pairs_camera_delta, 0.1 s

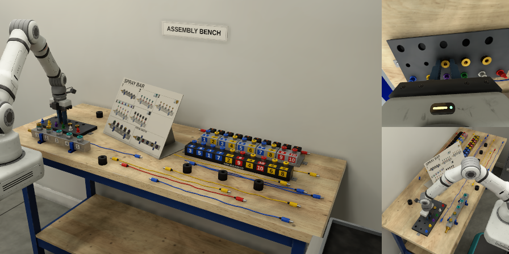R -669 -30 1941, -1 93 37, 88 19 -44, 22. Base. Camera 741, 1 -93 -38

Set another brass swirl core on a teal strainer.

position x=+0 y=+0 z=+0 grip=-9 | base forward=+0 left=+0 turn_left=+0.0
